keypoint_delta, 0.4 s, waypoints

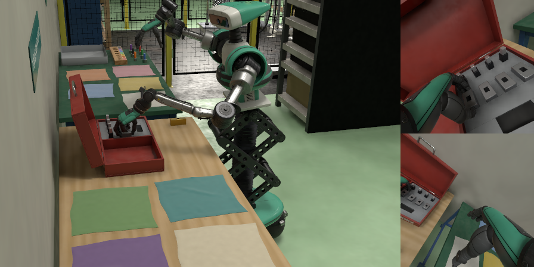R -239 576 2330, 0 100 0, -98 0 -19, 96, tips 15 -12 123, 21 106 124, 4 106 125, -13 107 122, -28 104 102. L -315 887 1964, -4 99 16, 97 0 26, 37, tips 15 -20 124, 24 -72 125, 6 -72 125, -10 -43 56, -22 -42 51. Base. Camera 951, 1 41 91, 100 -2 0

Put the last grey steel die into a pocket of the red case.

R501500501499500499499499499 L500505500485500496514500504t501480496i498511498m500509497r500501500l500500500
